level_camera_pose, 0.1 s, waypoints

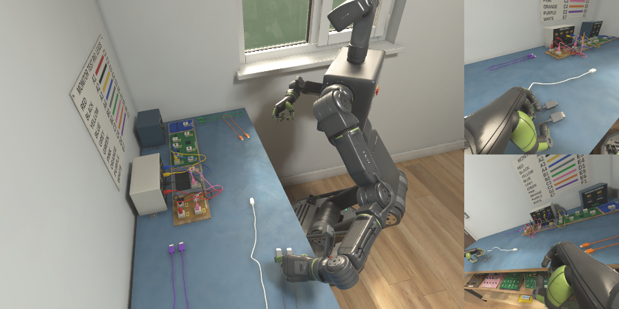R 185 764 1117, 9 50 -86, -99 0 -11, 9, tips 18 30 106, 18 64 108, 7 43 74, -10 40 66, -21 39 59. L 121 871 477, 3 84 54, 100 0 -6, 15, tips 18 -25 107, 18 -68 108, 6 -43 74, -10 -40 66, -22 -39 59. Base. Camera 898, -6 65 76, 100 9 0
R546691529509550414401500489009t500500500i500500500m500500500r500500500l500500500 L530718369503584554600500494015t500500500i500500500m500500500r500500500l500500500 B500500500

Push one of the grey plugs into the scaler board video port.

R546691529509550414401500489010t500499500r500500499 L530722371500584554600500499015m500500499r500500499l501500499 B500500501
